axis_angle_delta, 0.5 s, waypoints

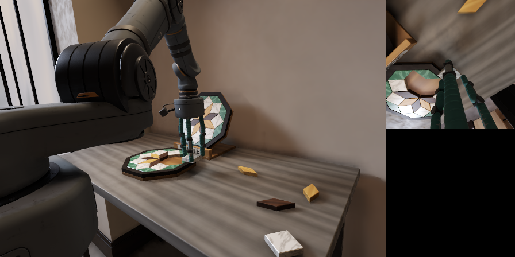R 583 189 69, 0 -1 -100, 9 -100 1, 58. Base. Camera 70 -322 317, 70 68 -21, 69 -72 -6

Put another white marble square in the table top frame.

position: 3.7 9.1 -0.4; rotation: 0.05 -0.38 0.92 1.1; gripper: 5.5
